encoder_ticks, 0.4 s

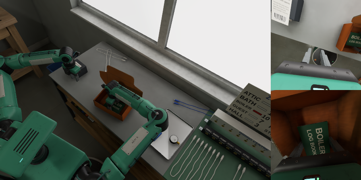R joints 97 18 -104 95 95 -78 -11, 567 -6 819, 0 0 -100, 100 -5 0, 89. L joints 109 54 -95 109 104 -96 52, 535 272 982, -1 0 -100, -5 -100 0, 32. Torso joints 506. Base. Camera 46 -413 1888, 54 26 -80, 47 -88 4
3149,2248,865,3127,3133,1164,1922,89,3294,2664,965,3292,3235,951,2644,32,506,0,0,2048

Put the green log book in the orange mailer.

3146,2246,863,3125,3130,1165,1922,101,3294,2664,965,3292,3235,951,2644,32,506,0,0,2048
